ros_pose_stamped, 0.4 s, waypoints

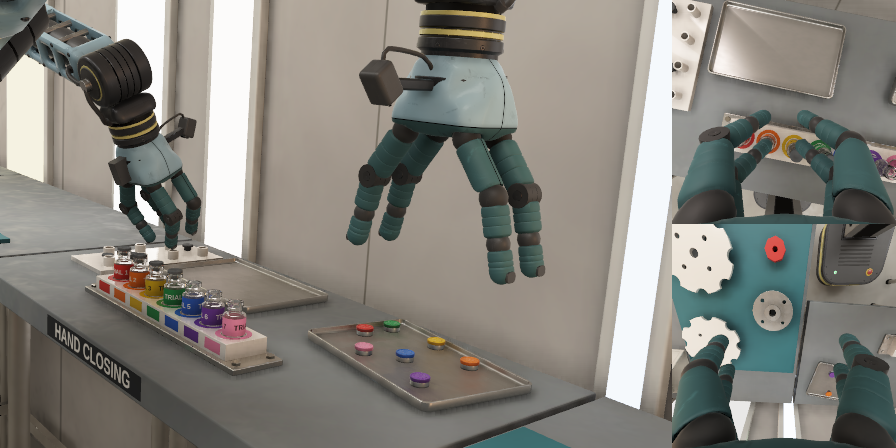R 315 -495 213, 0 0 -100, 0 100 0, 112, tips 19 -66 131, 19 66 131, -19 66 131, -19 -66 131. L 456 63 108, 41 4 -91, 11 -99 0, 26, tips 19 21 132, 19 -21 131, -19 -21 131, -19 21 131. Base. Camera -165 -859 332, 70 69 -18, 71 -70 7
right_pose: {position: {x: 0.3153, y: -0.4948, z: 0.2135}, orientation: {x: 0.000, y: -1.000, z: -0.002, w: 0.001}}
right_gripper: {position: 0.1117}
right_thumb: {thumb_x: 0.0186, thumb_y: -0.0658, thumb_z: 0.1312}
right_index: {index_x: 0.0186, index_y: 0.0657, index_z: 0.1312}
right_middle: {middle_x: -0.0186, middle_y: 0.0657, middle_z: 0.1312}
right_ring: {ring_x: -0.0186, ring_y: -0.0657, ring_z: 0.1312}
left_pose: {position: {x: 0.4564, y: 0.0627, z: 0.1085}, orientation: {x: -0.976, y: -0.053, z: -0.211, w: 0.010}}
left_gripper: {position: 0.0264}
left_thumb: {thumb_x: 0.0186, thumb_y: 0.0213, thumb_z: 0.1315}
left_index: {index_x: 0.0186, index_y: -0.0213, index_z: 0.1313}
left_middle: {middle_x: -0.0186, middle_y: -0.0214, middle_z: 0.1312}
left_ring: {ring_x: -0.0186, ring_y: 0.0212, ring_z: 0.1314}
base: {forward: 0.0000, left: 0.0000, turn_left: 0.000}

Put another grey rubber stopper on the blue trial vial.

right_pose: {position: {x: 0.3154, y: -0.4948, z: 0.2137}, orientation: {x: 0.000, y: -1.000, z: 0.000, w: 0.001}}
left_pose: {position: {x: 0.4982, y: 0.2305, z: 0.0934}, orientation: {x: -0.954, y: -0.182, z: -0.234, w: 0.045}}
left_gripper: {position: 0.0267}
left_thumb: {thumb_x: 0.0186, thumb_y: 0.0214, thumb_z: 0.1315}
left_index: {index_x: 0.0186, index_y: -0.0214, index_z: 0.1312}
left_middle: {middle_x: -0.0186, middle_y: -0.0217, middle_z: 0.1311}
left_ring: {ring_x: -0.0186, ring_y: 0.0211, ring_z: 0.1313}
base: {forward: -0.0002, left: 0.0002, turn_left: 0.000}
